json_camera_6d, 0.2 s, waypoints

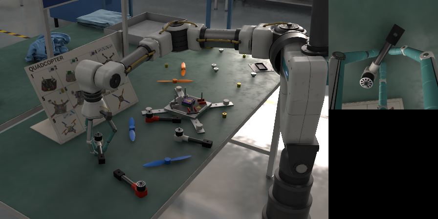R -229 142 1372, 0 88 48, -97 12 -21, 24, tips 0 -16 199, 17 8 199, -17 9 199. Base. Camera 817, 0 -87 -49
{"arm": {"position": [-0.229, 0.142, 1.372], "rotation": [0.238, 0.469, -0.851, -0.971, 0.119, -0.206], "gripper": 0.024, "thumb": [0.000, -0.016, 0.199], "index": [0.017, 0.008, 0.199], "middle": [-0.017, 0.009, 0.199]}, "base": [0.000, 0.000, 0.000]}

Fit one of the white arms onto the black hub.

{"arm": {"position": [-0.229, 0.107, 1.353], "rotation": [0.238, 0.470, -0.850, -0.971, 0.119, -0.206], "gripper": 0.010, "thumb": [0.000, -0.010, 0.198], "index": [0.015, 0.004, 0.198], "middle": [-0.015, 0.005, 0.198]}, "base": [0.000, 0.000, 0.000]}
